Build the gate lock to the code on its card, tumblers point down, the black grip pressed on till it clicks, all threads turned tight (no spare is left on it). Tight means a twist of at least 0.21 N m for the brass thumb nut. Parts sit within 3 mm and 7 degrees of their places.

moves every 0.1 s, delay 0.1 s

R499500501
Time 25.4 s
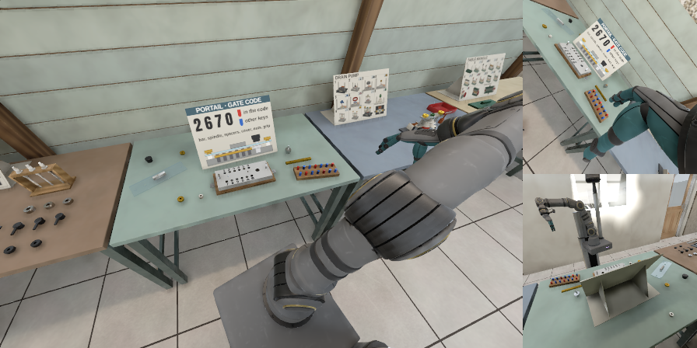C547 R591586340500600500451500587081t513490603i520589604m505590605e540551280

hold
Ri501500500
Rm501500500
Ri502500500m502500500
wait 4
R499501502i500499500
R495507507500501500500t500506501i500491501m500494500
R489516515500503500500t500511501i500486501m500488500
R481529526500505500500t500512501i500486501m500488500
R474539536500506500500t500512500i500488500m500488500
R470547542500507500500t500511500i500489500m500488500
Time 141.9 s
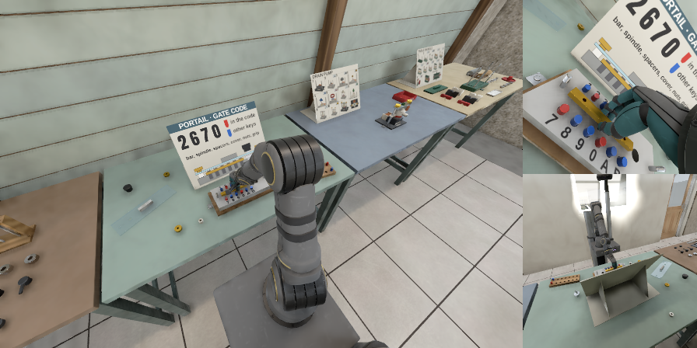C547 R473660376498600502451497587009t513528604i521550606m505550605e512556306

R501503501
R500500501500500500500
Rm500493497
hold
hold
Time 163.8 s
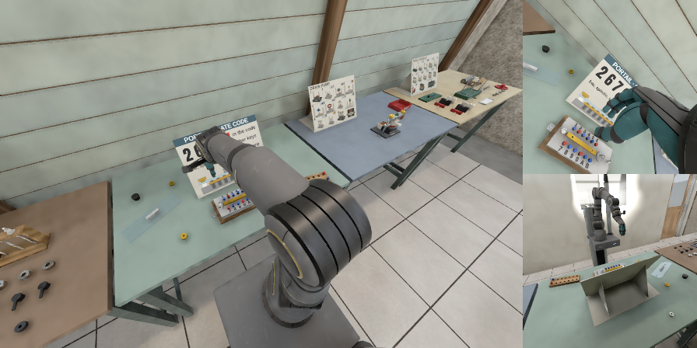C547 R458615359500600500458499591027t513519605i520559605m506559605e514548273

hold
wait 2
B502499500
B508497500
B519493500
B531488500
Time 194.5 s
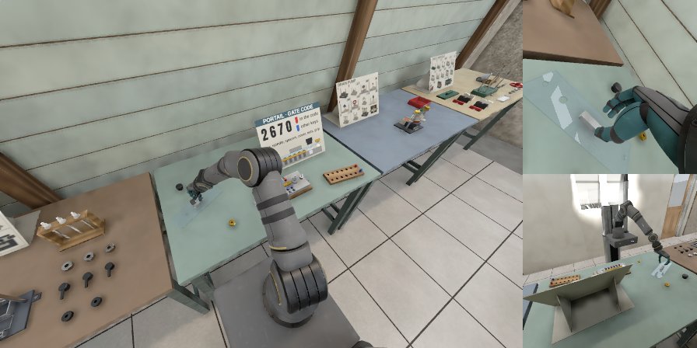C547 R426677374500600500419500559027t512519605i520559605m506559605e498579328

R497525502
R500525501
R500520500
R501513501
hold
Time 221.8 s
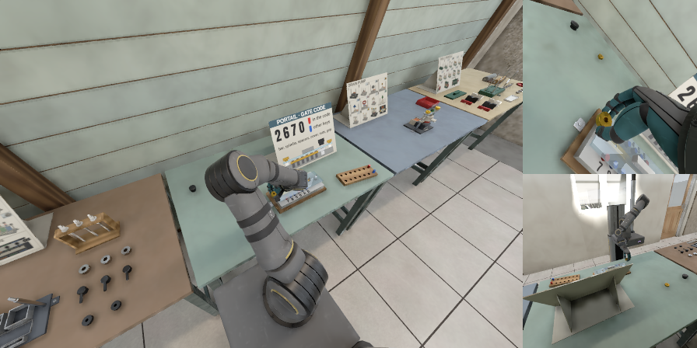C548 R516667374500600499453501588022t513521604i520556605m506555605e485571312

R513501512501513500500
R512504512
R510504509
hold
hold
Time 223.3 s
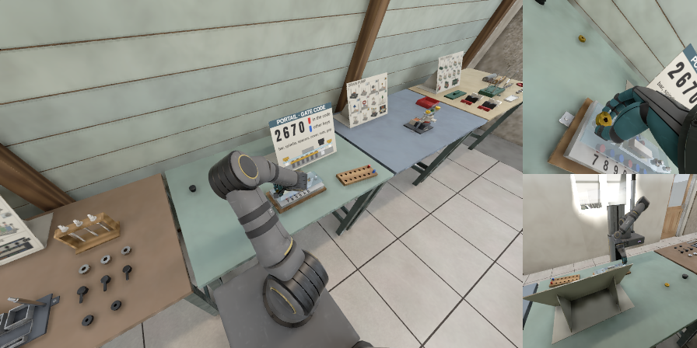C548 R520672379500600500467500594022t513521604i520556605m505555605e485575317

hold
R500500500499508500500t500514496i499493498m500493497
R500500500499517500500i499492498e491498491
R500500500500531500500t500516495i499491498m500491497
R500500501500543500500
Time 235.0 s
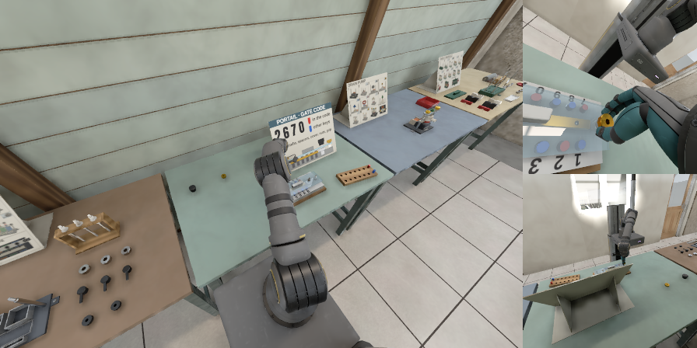C548 R521672378500600500491500400020t511521604i520553605m506555606e508591336

Rt501515496
Rm499489496
R499499501t501507498i499497499m499494498
R498499502t500499500i500501500m499500500
R498499502500494500500m500501500
R498499502500487500500t499498500i500501500m500502500
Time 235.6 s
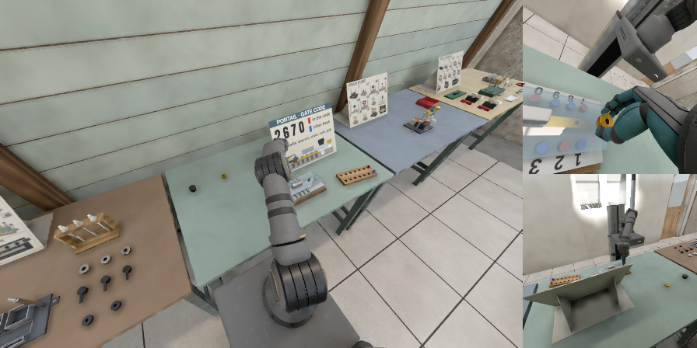C548 R520672379500600500491500400023t512520604i521554606m505557606e508591336

R499500501500475500500t499498500i499501500m501502500
R499500500500462500500t500497500i499502500
R500500500500448500500t500494500i499509499m500506499
R500499500500436500500t501496500i499510499
R500499501500428500500t501498500m499504499
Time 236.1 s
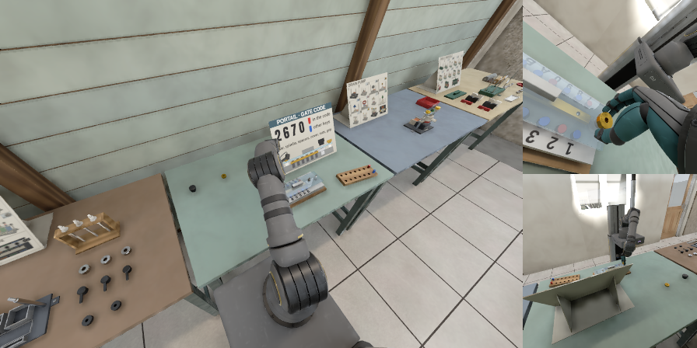C548 R520672379500600500540500408034t512515604i520562605m506562605e501588333

R500499500500424500500i500502500
R500499500500422500500i500499500
R500499500500422500500i500498500
R500499500500421499500
R500499500500421499500
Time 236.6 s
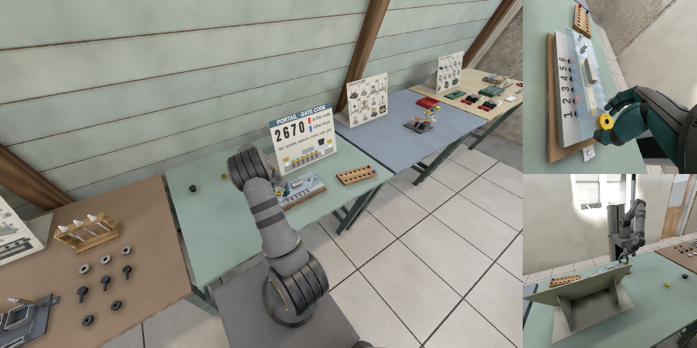C548 R521672379499600500599501484036t513515604i520564605m505564605e492574321

R499499500500421499500
R498500500500421500500
R498501499499421500500
R497503497499422501500
R497502495498422501500e456527491
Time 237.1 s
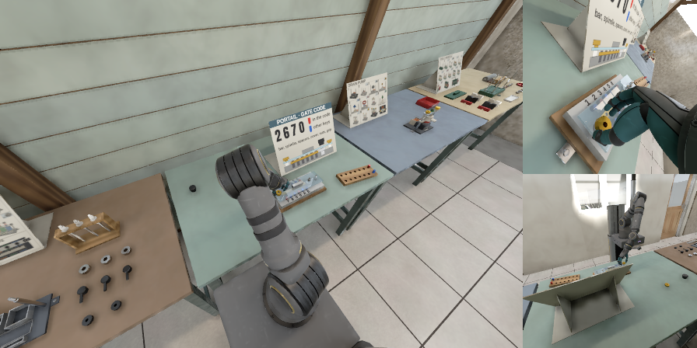C547 R521672380500600501564499577037t513514604i520564605m505564605e489566310

R497499495498422500500e465533506
R498496497500422500500e489529522
R499497499501421500500e511524535
R500499499501422501500
R500499499500422501500e532524544
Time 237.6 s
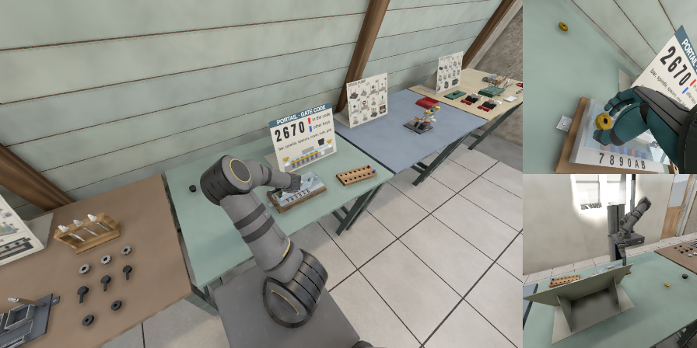C547 R520672380501600500467501594036t513515604i520564605m505564605e484577317

R500499498500422501500
R501499497499422501500
R501500497499422501500e530532533
R501500497499422501500
R501500497499422501500
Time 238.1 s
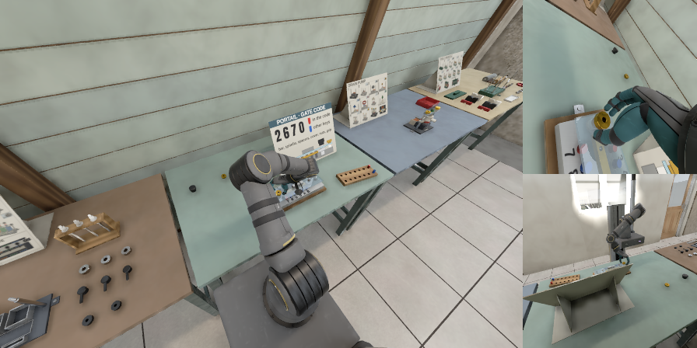C548 R520672380501600501402501520036t513515604i520564605m505564605e495588331

R501500498499423501500
R501500499499423501500
R501500499499424501500e508524510
R500500500499424500500
R500500500499424500500
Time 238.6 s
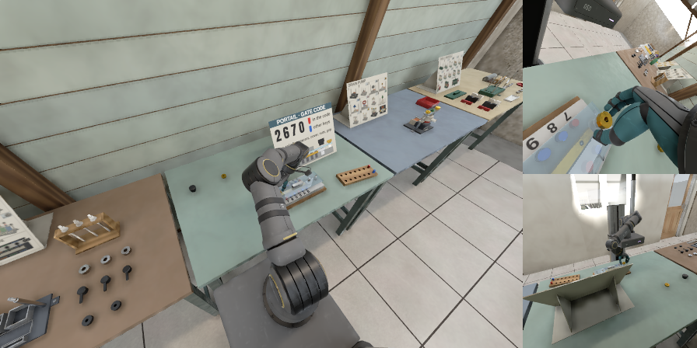C548 R520672379500600500433500426036t513515604i520564605m505564605e500598336

R500500501500424500500
R500499500500424500500
R500499500500429500500
R499499500500439500500
R499499500500456500500
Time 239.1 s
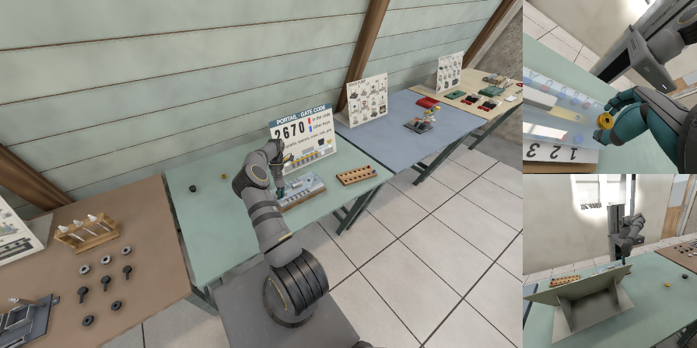C548 R520673379499600500525500403036t513515604i520564605m505564605e490601333

R500499500500474500500
R500499500
hold
hold
hold
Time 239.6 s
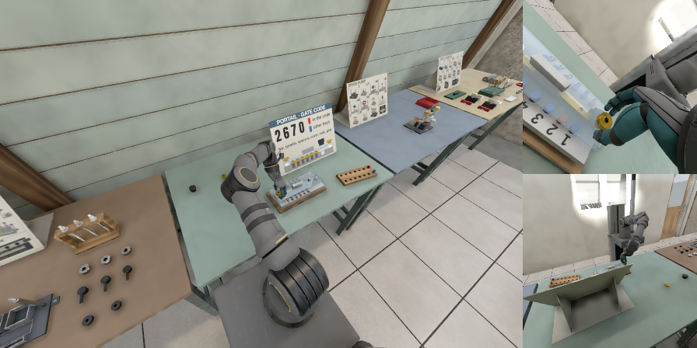C548 R520672379499600500546500411036t513515604i520564605m505564605e486599330

R501500500t500502500i500498500m500498500
R501500500500501500500t500505500i500496500m500495500
R501500500500502500500i500496500
R501500500500504500500t500504500i500496500m500495500
R501500500500510500500t500504500i500496500m500495500
R501500500500518500500t500504500i500496500m500495500
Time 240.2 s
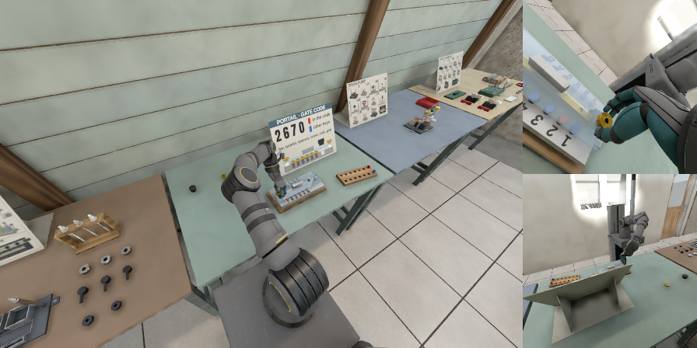C548 R520673379500600500543500410026t513520604i520559605m505558605e486600331

R500500500500531500500t500504500i500496500m500498500
R501500500500543500500t500499500i500496500m500501500
R500500500500557500500i500496501
R501500500500566500500t501506499i500499500m500496499
R500500500499572500500t501513497i499496499m500492498
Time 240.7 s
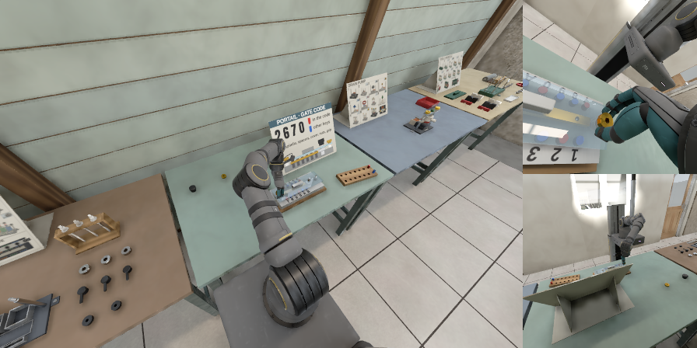C548 R520673379500600500486500401024t513520605i520555606m505558606e495601336

R500499500499575500500t501511498i499497498m500494498e519489504
R500499500499576501500t501510497i499496498m500493497
R500499501500577501500t501510497i499495498
R500499501500577500500
R500499501500576500500t500512497m499492497
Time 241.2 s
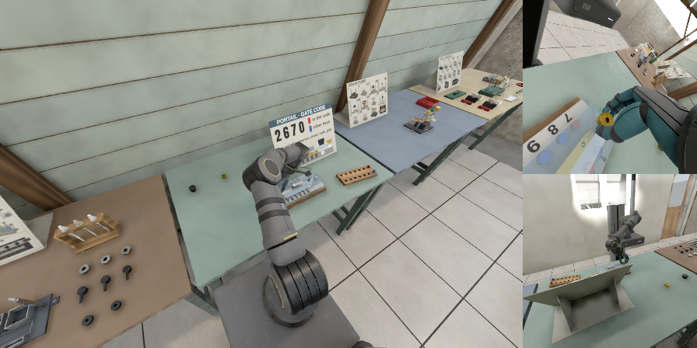C547 R520673379500600500408500460021t513523604i520556605m506557605e500594335

R500499501500576500500t500513496i499493498m499491497
R500499501500576500500t500515496m499490497e480468477
R501499501500577500500
R501499501500577500500m500491497
R501499501500576500500m500493497e468472463
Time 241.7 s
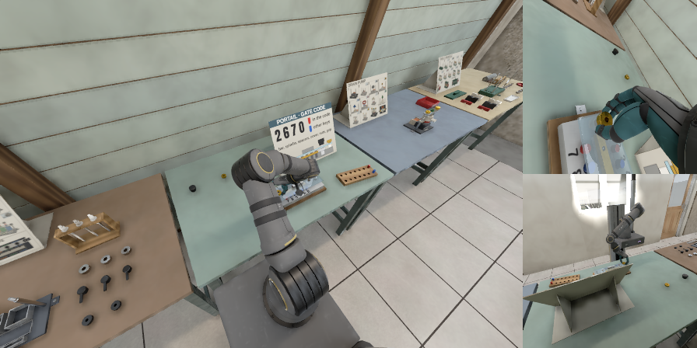C547 R520672379500600500418500558020t514522604i520556605m505555605e493581327

R501499500500576500500
R501499500500576500500e466480458
R501499500500576499500
R501500500499577499500
R501501500499577499500
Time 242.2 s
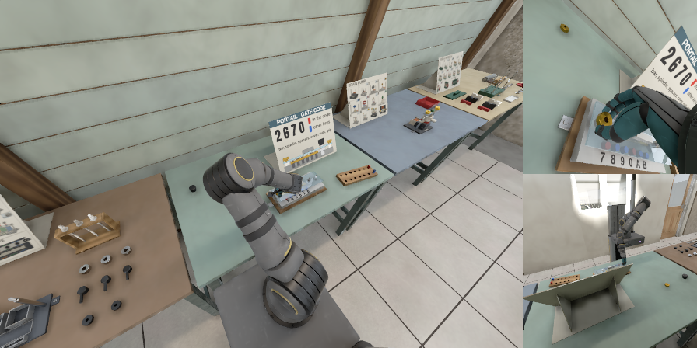C547 R520673379499600499507501600021t513522604i520555605m505555605e482573312

R502500501500577499500
R502498501501576498500
R502497501501576498500t499516495m500494498
R502498500500576499500
R501499500499576500500t500518495i499496499m500495499
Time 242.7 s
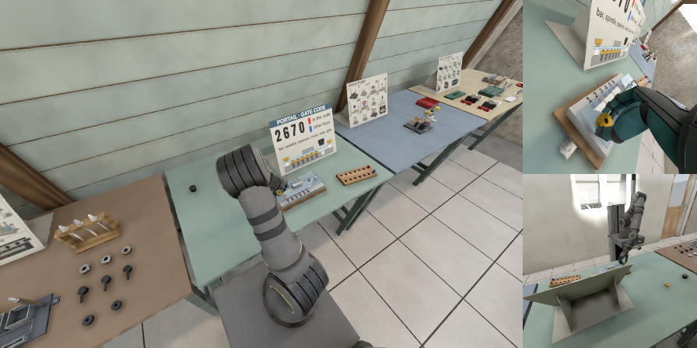C547 R521673379500600501589499546021t511520604i520554604m505554604e492567313

R501500499499576500500
R501500499499576501500
R501500499499577501500t504518495
R501500500499577501500
R501500500499576500500
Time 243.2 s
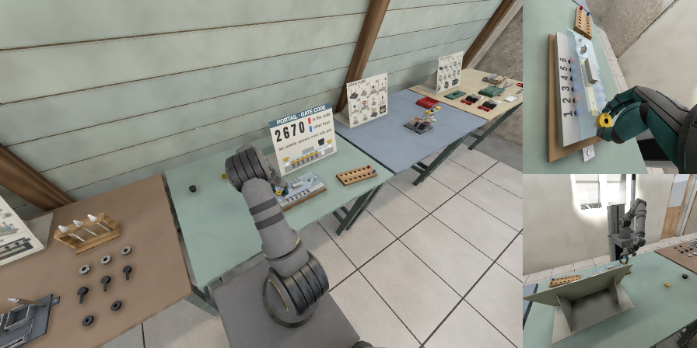C548 R520673379500600501585501447021t511521604i520554605m506555605e494580326

R501500501499576500500e533536532
R501500501499574500500
R501500501499565501500
R502500501500553501500
R502500501500534501500t503517495m499493497
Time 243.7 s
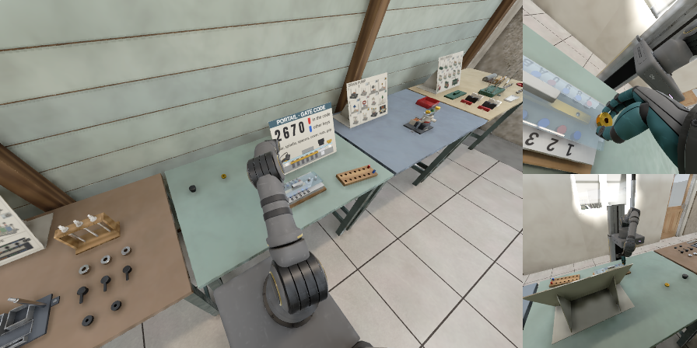C548 R520673379500600500508499400021t511522604i520555605m506555605e505591336

R502500501500519500500
hold
R501500500
hold
hold
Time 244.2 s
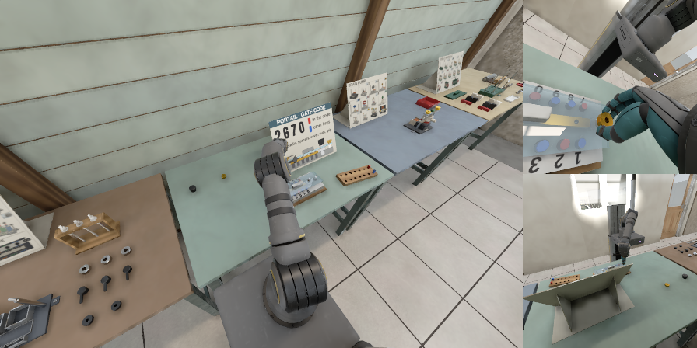C548 R520673379500600499491499400020t511522604i520555605m504556605e508592337

R501500500500499500500t502508498i500497499m500496499
R501499500500497500500t500501500i500500501m500500501
R501499500500491500500t500499500i500501500m500501500
R501499500501482500500t500499500i500502500m500502500
R501500500501469500500t500498499i500502499m500502499
R500500499500457500500t500497500i500503500m500503500
R500500500500443500500t501494500i500505500m500505500
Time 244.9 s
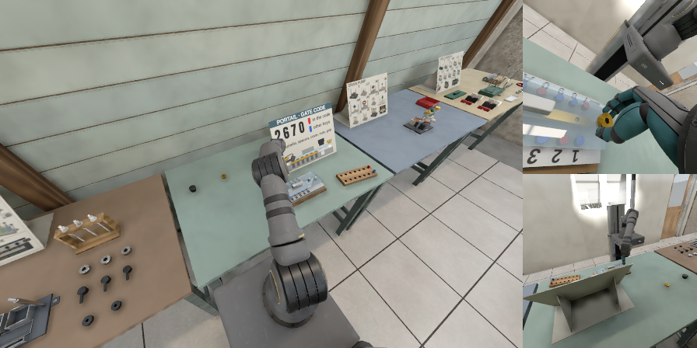C548 R521673379500600500512500401026t511520604i520558605m504558605e504590335

R500499500500434500500m501505500
R500499500500427500500t501497500i500504500m501503500
R500499500500424500500
R499499500500423500500
R499499500500423500500
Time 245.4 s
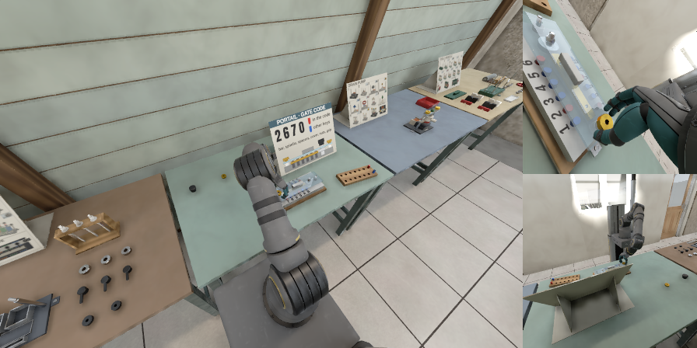C548 R521673379499600500585501447036t512515604i520563605m505563605e493579325

R499499500500423500500
R500499500500423499500
R499500500500423500500
R499500500500423500500
R498502498500423501500t500501500
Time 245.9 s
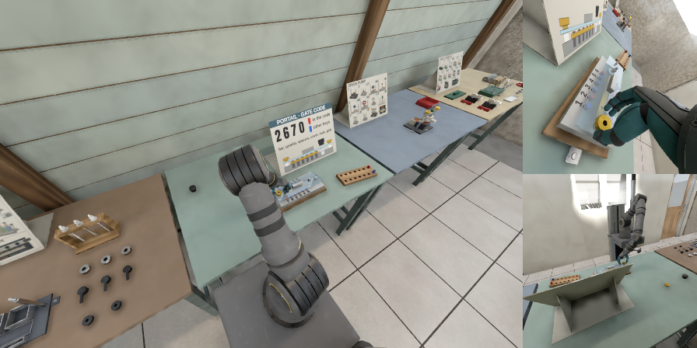C547 R521673380501600500589500546036t512515604i520563605m505563605e491567312

R498502496499423501500
R498500496499423501500t500502500
R498497498499423501500t500501500
R499496500501423501500e502528530
R501498500501423501500e520524540
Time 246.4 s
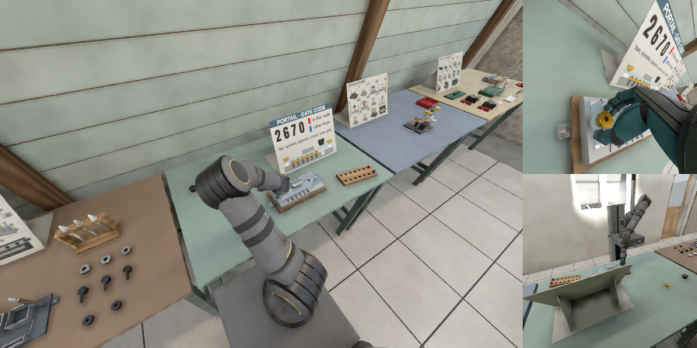C547 R520673379501600498506501600035t513516604i520563605m505563605e481575313

R502499500501424502500
R502499500500424502500e534525543
R502499499500424502500
R502499499500423501500
R502499499500423501500e528532530
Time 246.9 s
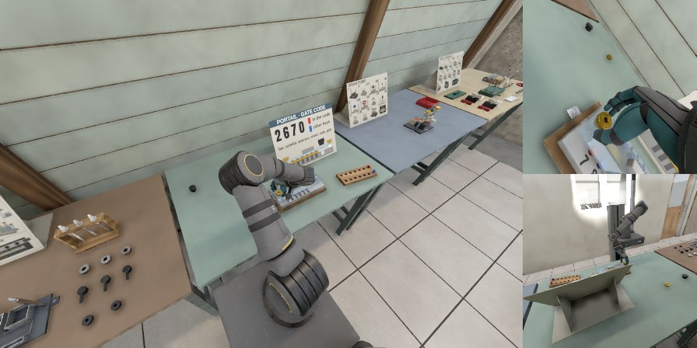C548 R520673379501600500418501557035t513515604i520563605m505563605e492584328

R502500500499423501500
R501500500499424501500
R501500500499424501500
R500500499499424501500
R501500500499424500500e504521507
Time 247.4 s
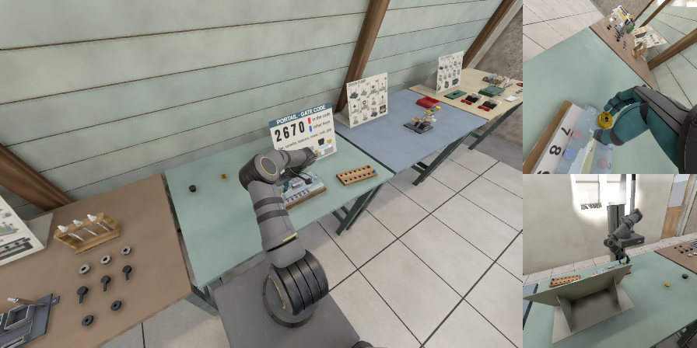C548 R520672379500600500409500458035t513515604i520563605m505563605e499596336

R500500500500424500500
R500499501500424500500
R500499501500424500500
R500499501500426500500e464506486
R500500500499435500500
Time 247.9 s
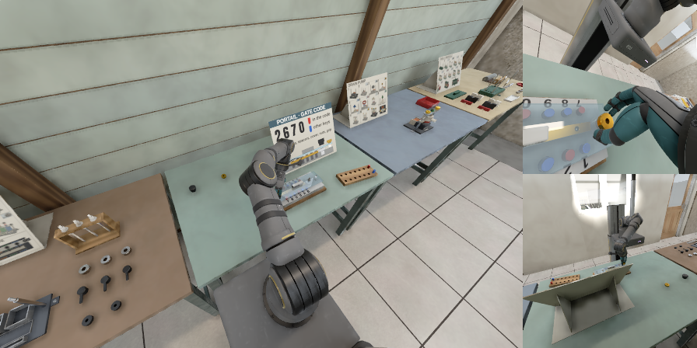C548 R521673379500600500489500401035t513515604i520563605m505563605e494601335

R500499500499447500500
R500499500500465500500
hold
hold
R500500500500498499500
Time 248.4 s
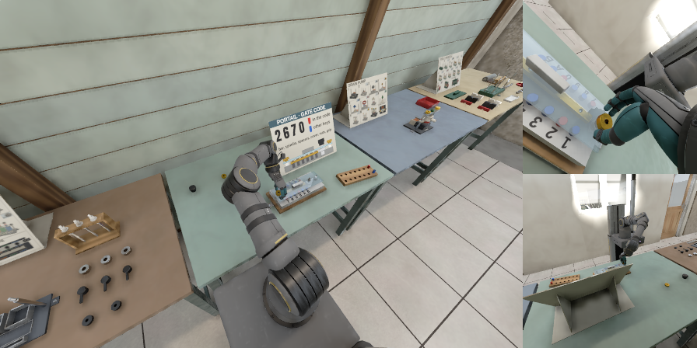C548 R521673379499600500545500411035t513515604i520563605m505563605e485600330

hold
hold
R500500500500501500500t500505500i500496500m500495500
R500500500500502500500
Ri500496500m500495500
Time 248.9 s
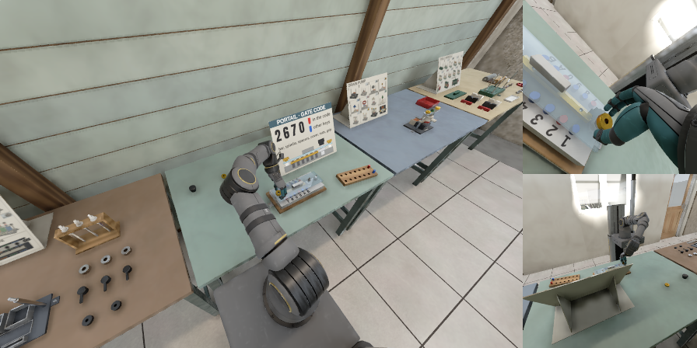C548 R520673379500600500546500411032t513517604i520562605m505561605e485601330

R500500500500503500500t500504500i500496500m500495500
R500500500500509500500t500499500i500496500m500495500
R500500500500518500500i500496500m500495500
R501500500500531500500i500496500m500500499
R501500501500544500500i500496500
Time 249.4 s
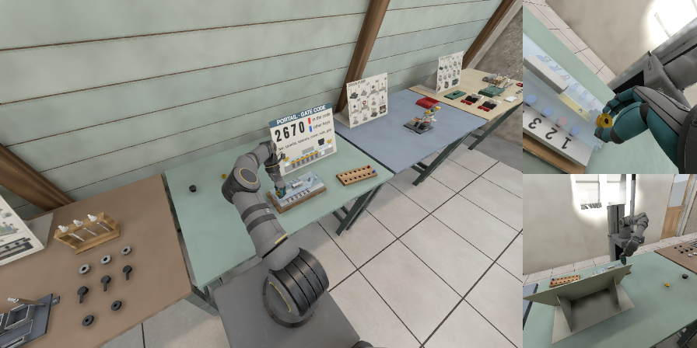C547 R520673379500600500535500406025t512518604i520556605m505556606e488601332

R500500501500557500500i500496500
R500500501500566500500t501506499i499498499m500495499
R500499500500572501500t501512497i499496498m500492498
R500499501500575501500t501517496i499494498m500489497
R500499501500576501500t501515496i499493498
